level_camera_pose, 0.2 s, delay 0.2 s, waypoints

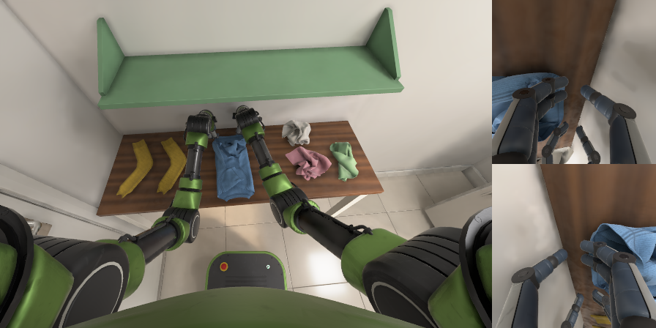R -32 685 633, -16 94 31, 2 32 -95, 19, tips 0 -19 146, 12 18 147, -12 17 147. L -155 685 608, 11 94 33, -13 -32 94, 19, tips 0 19 146, 12 -17 146, -12 -17 147. Base. Camera 1531, 0 85 52, 100 0 0
R492671408484594531502532405019t500500500i500500500m500500500 L461671402511594533487468594019t500500500i500500500m500500500 B500500500

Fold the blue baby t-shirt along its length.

R497666409484592534502535406019t500501500 L457666402510592537486465593020m500499500
